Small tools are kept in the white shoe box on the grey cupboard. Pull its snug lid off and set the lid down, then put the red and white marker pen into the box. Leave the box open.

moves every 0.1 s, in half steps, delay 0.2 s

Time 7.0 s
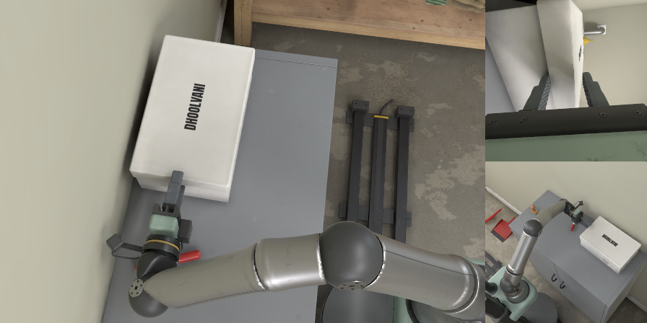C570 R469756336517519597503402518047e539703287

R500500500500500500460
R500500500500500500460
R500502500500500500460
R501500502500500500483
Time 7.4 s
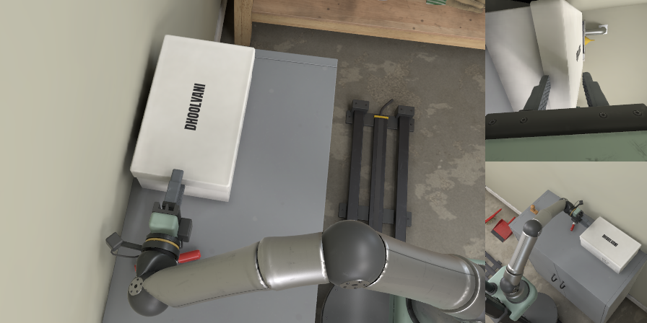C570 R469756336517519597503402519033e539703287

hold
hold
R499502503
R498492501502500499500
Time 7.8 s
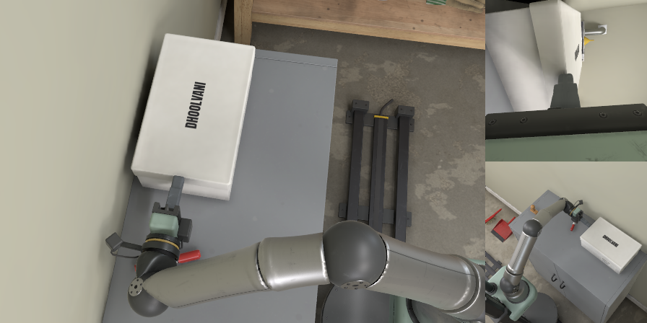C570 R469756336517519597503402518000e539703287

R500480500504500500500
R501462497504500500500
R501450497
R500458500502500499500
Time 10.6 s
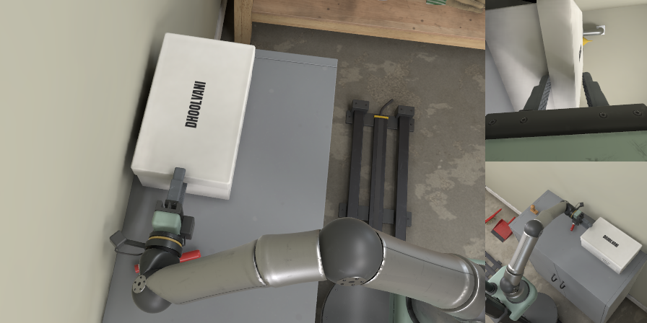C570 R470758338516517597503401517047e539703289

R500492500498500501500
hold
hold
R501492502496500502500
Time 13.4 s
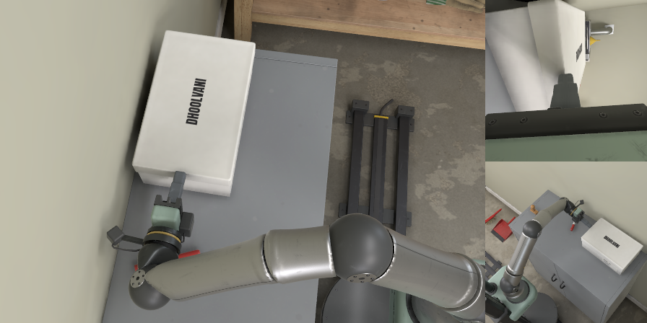C570 R470755337516524596504403524018e541701289

R500500500500500500540
R500500500500500500534
hold
hold
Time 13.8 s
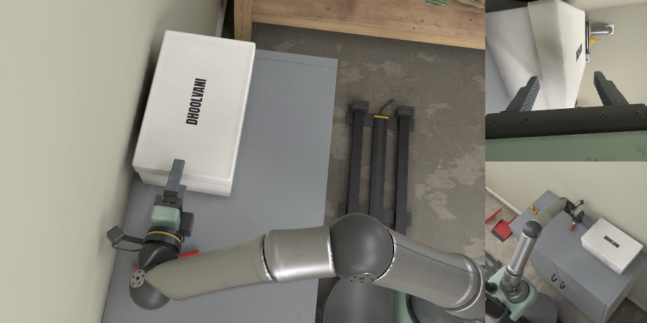C570 R470755337516524596504403524092e541700289

R500508500502500499500
R501518502504500500500
R499530503508500498500
R502538504510500497500
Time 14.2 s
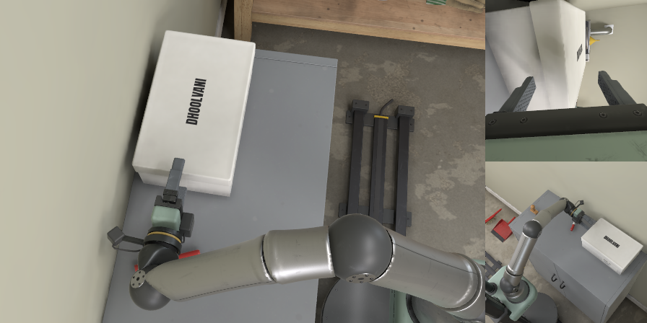C570 R470757338516523596504403522092e540701289

R501536502508498498500
R501526502506498499500
R501516502504500500500
R498502501502500499489
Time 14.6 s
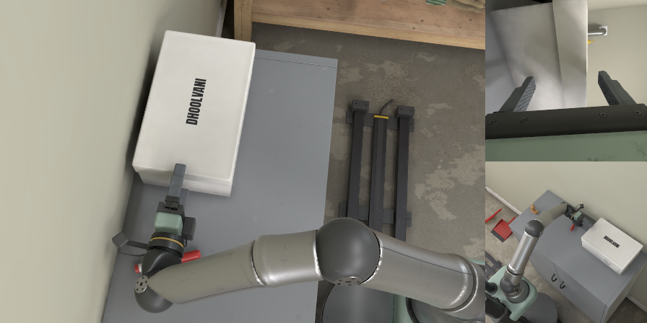C570 R470764338516516597503401516092e537705289

R501452506500500500500
R503402514498500501463
R504416516492500502500
R500466509484500504500
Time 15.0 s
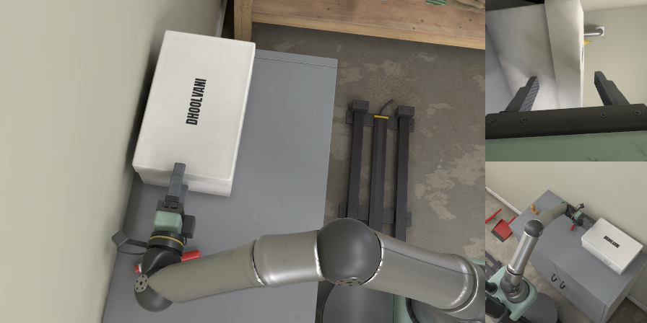C570 R471754340516516597502401516052e540701289

R499496503488500502500
R500498500496500500500
hold
hold
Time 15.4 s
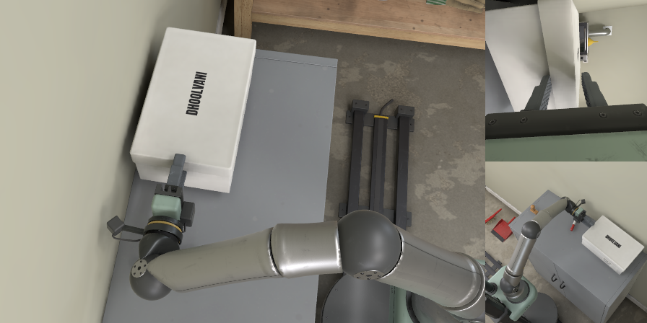C570 R471750341516524596504403524044e544698290

hold
hold
R501492493
R502482483498500501500
R508460476490500503500
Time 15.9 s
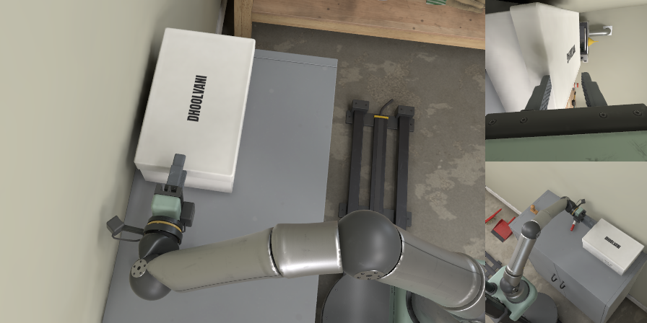C570 R471749341516524596504403524044e544698290

R513442477483498502500
R530440500480486501500
R541452526481474503500
R548468545488466504500
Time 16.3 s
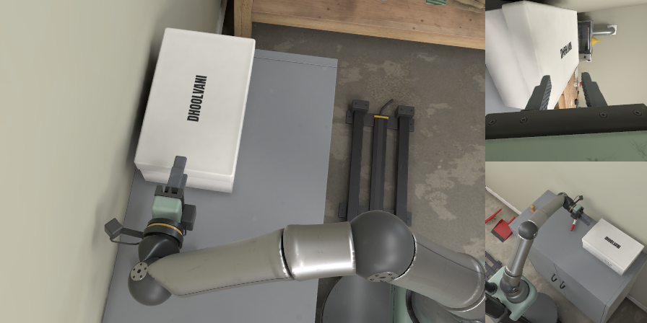C570 R473740336513533594505405532044e553690289

R543488548495460503500
R538496546496456502500
R537496544497454504503
R537498540500452504500
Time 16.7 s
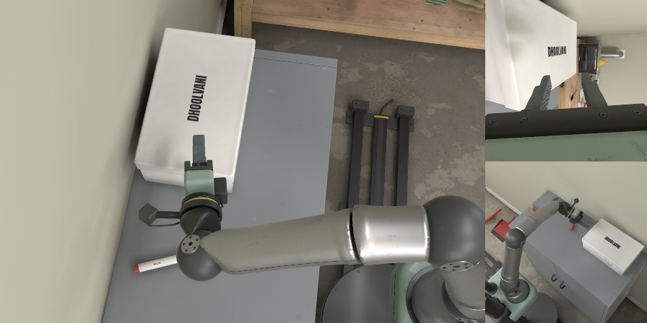C570 R483734346487539591497408539044e578677290

R536500538502450504500
R536500535503452505500
R535500533503454505500
R527502526503462505500
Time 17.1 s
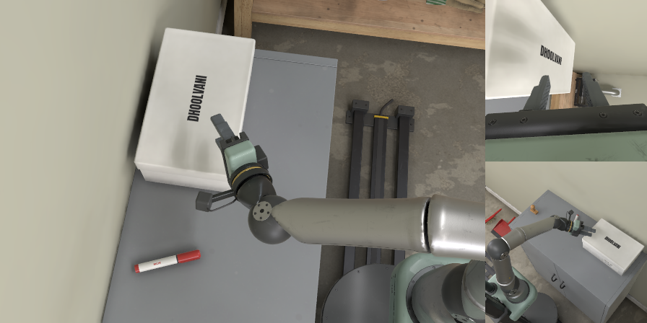C570 R491734355454537581485407535047e598672284

R520504517502474504500
R513502511501480502500
R514500513504480503500
R514502513504480503500
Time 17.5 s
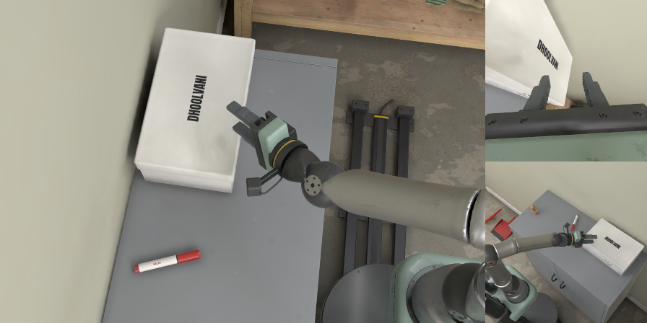C570 R497734359434534567481406529047e606671281

R514504513504482503500
R516502514505482504500
R514504513503480505500
R513506511502478504500
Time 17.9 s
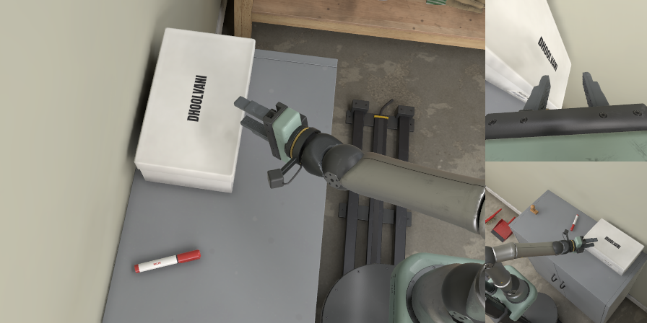C570 R500735363425531558479405523047e608671282

R513506511504478503500
R518512518505472506500
R525524523509460509500
R526546525510456511500
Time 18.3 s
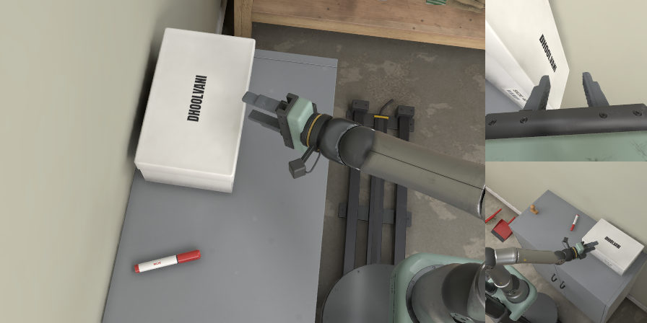C570 R504736365415527546479404517047e606671285

R521562523508458511500
R514572522506470511500
R508576520504484507500
R504564516
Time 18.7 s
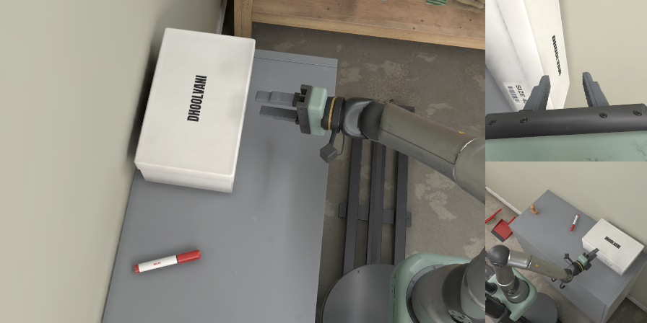C570 R509747371404518520483402505047e590675301

R501544511502498499500
R500522504
R499508503500500500500
hold
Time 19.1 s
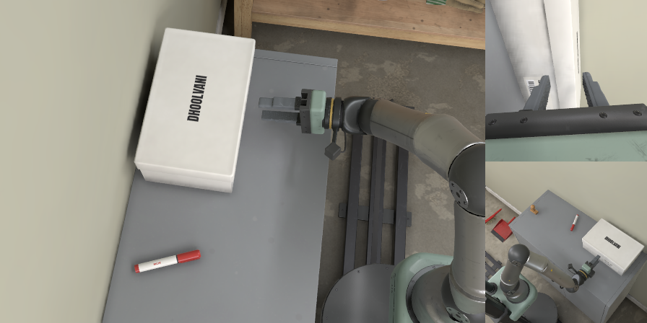C570 R510759374402516515484401502047e583680309

hold
hold
R491500500
R480500501
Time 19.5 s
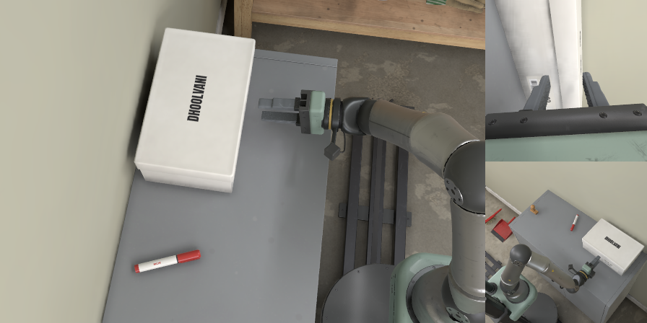C570 R510759374402516515485401502047e582680310

R471500504
R464500505
R468500503
R477500503
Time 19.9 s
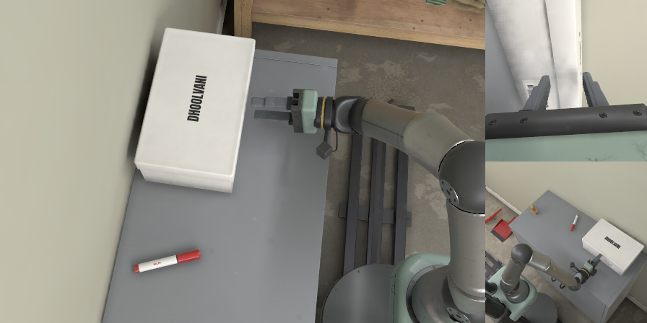C570 R504759375402516515485401502047e580681310

R486500503
R489500501
hold
R500498500
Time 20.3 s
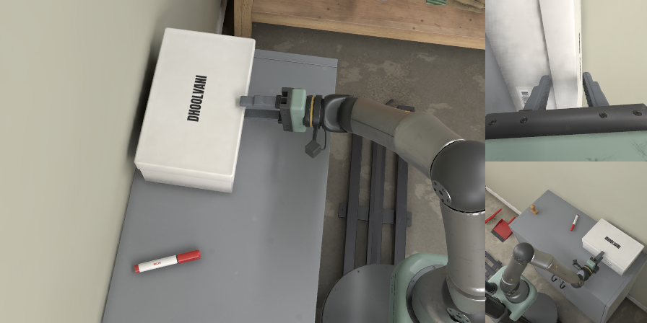C570 R500759375402516515485401502047e578682311

R500490500
R500484500499500498500
R500488500
hold
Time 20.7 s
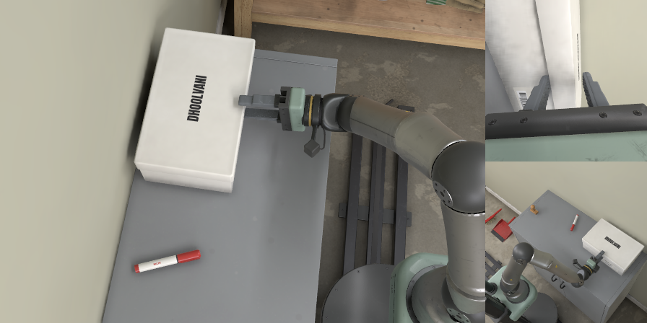C570 R500758375403516515484401503047e579681309

hold
R502498499500500500460
R502498499500500500460
R500500500501500502460
R500500500501500502490
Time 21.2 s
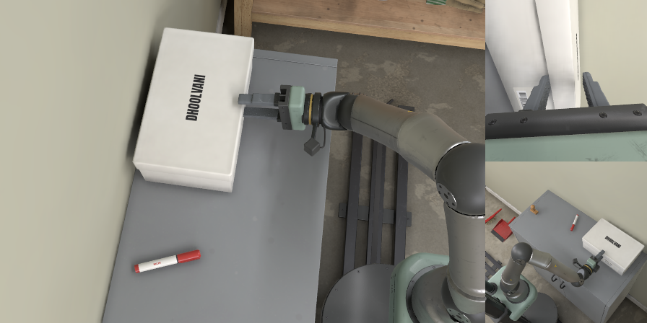C570 R500757375403517515483401503035e580681309

R500498500501500502490
R500496500500500504490
R503494501503500510500
R503492501502500512500
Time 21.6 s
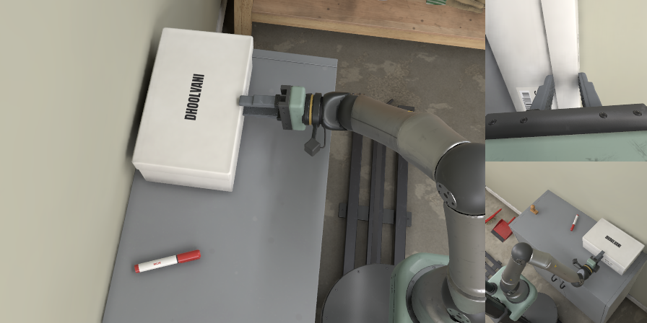C570 R500757375402516515484401503035e579681309

R502492499502500512500
hold
R500496500501500506500
hold
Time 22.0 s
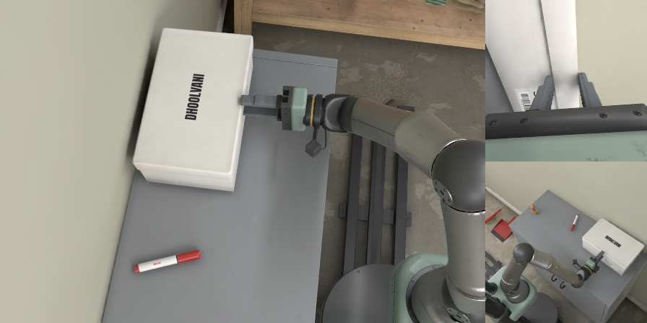C570 R500756375402511515490401502035e579682311

hold
R500496500501500502533
hold
hold
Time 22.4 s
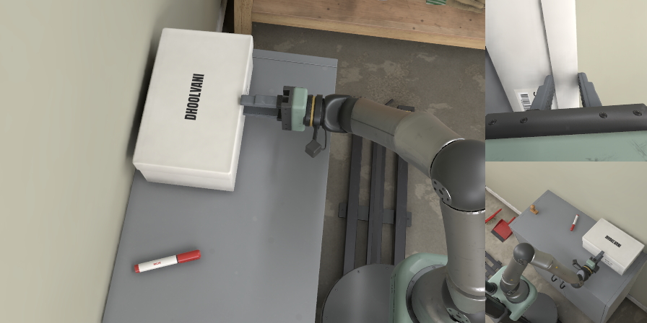C570 R500756375402510515490401502035e579682311

hold
hold
R497498499
R491496500
R483496502
